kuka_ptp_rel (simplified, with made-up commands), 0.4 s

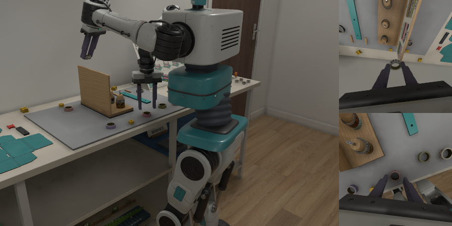R joints 99 12 -116 115 -93 64 144, 320 -20 859, 0 0 -100, -68 -74 0, 56. L joints 103 4 -96 58 82 -81 62, 650 20 1066, 42 5 -91, -10 99 0, 41. Torso joints 386. Base. Camera -456 1039 1359, 49 -79 -38, -85 -53 2

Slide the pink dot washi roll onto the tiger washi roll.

R: PTP_REL {A1 0.01, A2 -0.05, A3 0.05, A4 -0.06, A5 0.07, A6 0.05, A7 -0.03}
L: PTP_REL {A1 -3.02, A2 -5.16, A3 -1.42, A4 -0.13, A5 -1.65, A6 3.08, A7 2.74}
L: GRIP(37.1)
